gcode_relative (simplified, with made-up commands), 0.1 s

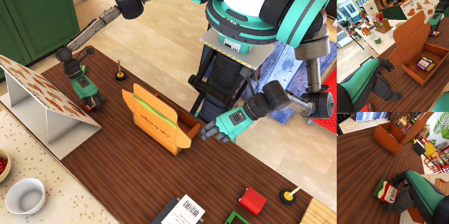R 550 -310 904, 1 2 -100, 6 100 2, 53, tips 15 6 124, 24 73 125, 7 73 125, -10 40 66, -21 39 60. L 435 180 1063, -10 -24 -97, -93 36 0, 72, tips 15 -3 124, 24 -90 126, 6 -90 125, -10 -40 66, -21 -39 59. Base. Camera 913 310 1750, -50 -34 -80, -63 78 6

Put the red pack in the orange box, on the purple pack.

T1 G91 G1 X0.0 Y0.0 Z0.0 A0.0 B0.0 C0.0 S35.6
T1 M100 (thumb) 0.4 2.1 -0.5
T1 M100 (index) -0.5 -1.5 0.0
T1 M100 (middle) -0.5 -1.6 -0.6
T2 G91 G1 X0.0 Y0.0 Z0.0 A0.0 B0.0 C0.0 S72.2
